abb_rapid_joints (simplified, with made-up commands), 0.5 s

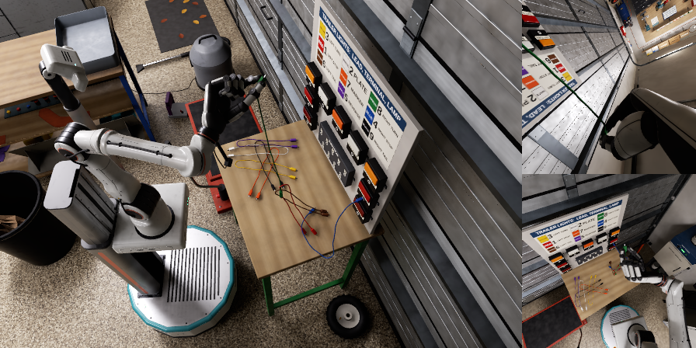R joints 20 -23 112 -44 -91 7, 541 96 780, 87 26 42, -28 96 -1, 0, tips 21 52 176, 24 80 178, 10 64 89, -14 61 79, -31 60 73. Torso joints 578. Base. Camera 557 -707 1564, -2 53 -85, 100 -5 -5
MoveAbsJ [19.5,-23.3,112.0,-43.5,-91.0,7.5], v10, fine, tool0;
g_MoveTo 0.0;
Set_thumb [21.4,52.3,176.2];
Set_index [24.1,80.3,177.7];
Set_middle [9.6,63.6,88.9];
Set_ring [-14.3,60.9,79.4];
Set_little [-31.1,59.5,72.5];
Set_torso [578.1];
Set_base [0.0,0.0,0.0];

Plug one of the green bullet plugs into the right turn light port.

MoveAbsJ [19.9,-24.4,111.5,-43.8,-90.9,9.0], v30, fine, tool0;
Set_thumb [25.8,72.3,169.2];
Set_index [26.1,61.5,170.5];
Set_middle [9.5,63.6,88.9];
Set_ring [-14.8,60.7,79.5];
Set_little [-30.3,59.1,73.0];
